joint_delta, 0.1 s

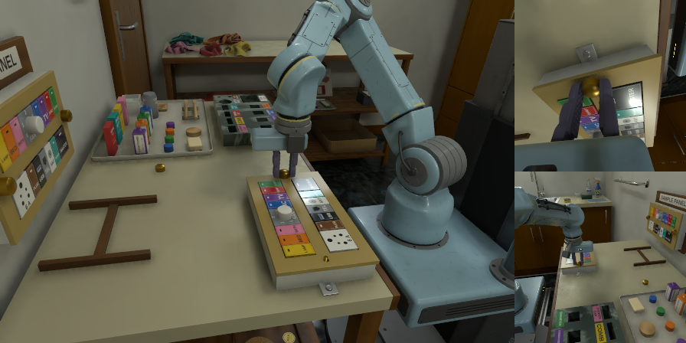R joints -113 -44 -78 129 -71 84 -51, 390 10 52, 0 0 -100, -100 9 0, 21. Torso joints 321. Camera 576 600 388, -17 -86 -48, -98 19 2

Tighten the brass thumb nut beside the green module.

R498534478496533470742495
